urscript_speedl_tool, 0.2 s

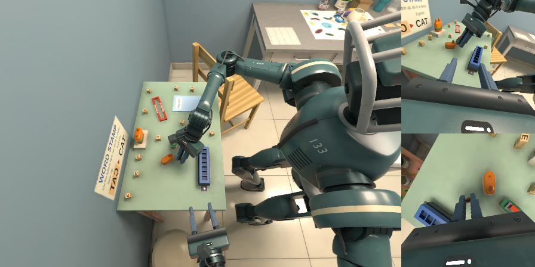R -60 688 278, -33 88 -35, -72 0 70, 12. L 18 617 80, -20 28 94, 98 -1 21, 49. Base. Camera 744, 2 86 50, 100 -3 0

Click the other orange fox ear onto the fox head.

speedl(in_tool([0.013, 0.003, 0.007, 0.31, 0.02, -0.64]), a=5) # right
rq_move(255) # right
speedl(in_tool([0.000, 0.000, 0.000, 0.00, 0.00, 0.00]), a=5) # left
rq_move(142) # left
set_base([0.000, 0.000, 0.00])
